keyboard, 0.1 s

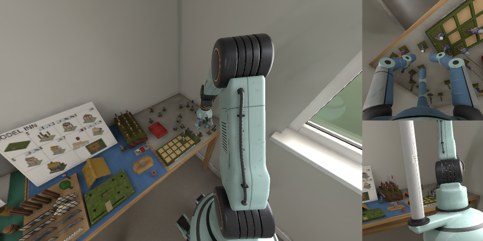R 137 592 529, 0 100 -1, -90 0 43, 33, tips 0 -24 146, 21 12 146, -22 12 146. Base. Head -41 46. Camera 698, 0 72 70, 100 0 0

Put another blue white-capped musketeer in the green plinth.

> f9 x10
